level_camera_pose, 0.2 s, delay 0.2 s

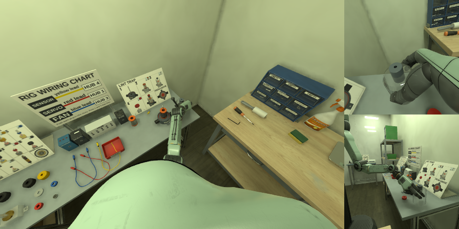R 82 778 704, -27 70 66, 93 0 38, 90, tips 19 5 149, 30 117 151, 8 112 150, -13 52 67. Camera 867, 0 80 60, 100 0 0
R520695426473570566593500538090t500500500i500500500m500500500r500500500

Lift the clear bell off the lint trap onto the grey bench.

R520696426473570566593500538075t501516500i500495501m500492500
